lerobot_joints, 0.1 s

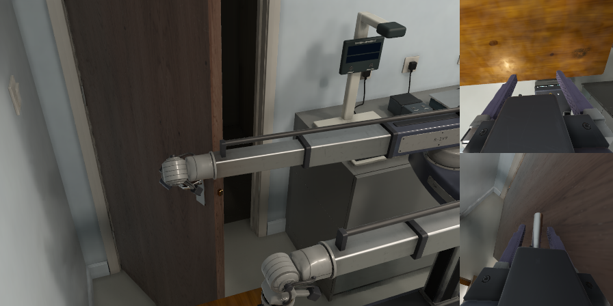R joints 4 238 231 -48 -91 49, 902 -405 1005, -7 -74 -66, -78 -37 50, 44. L joints 0 162 180 0 -90 0, 793 170 926, 0 0 -100, 0 -100 0, 80. Torso joints 675. Camera 1069 685 1846, -26 -78 -56, -95 32 0
{"right_j1.pos": 3.8, "right_j2.pos": 237.8, "right_j3.pos": 231.4, "right_j4.pos": -48.4, "right_j5.pos": -91.0, "right_j6.pos": 49.1, "right_grip.pos": 55, "left_j1.pos": 0.0, "left_j2.pos": 162.2, "left_j3.pos": 180.3, "left_j4.pos": 0.0, "left_j5.pos": -90.0, "left_j6.pos": 0.0, "left_grip.pos": 100, "t1.pos": 675.2}

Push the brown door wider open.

{"right_j1.pos": 3.3, "right_j2.pos": 235.8, "right_j3.pos": 229.4, "right_j4.pos": -49.3, "right_j5.pos": -90.5, "right_j6.pos": 49.4, "right_grip.pos": 55, "left_j1.pos": 0.0, "left_j2.pos": 162.2, "left_j3.pos": 180.3, "left_j4.pos": 0.0, "left_j5.pos": -90.0, "left_j6.pos": 0.0, "left_grip.pos": 100, "t1.pos": 675.2}
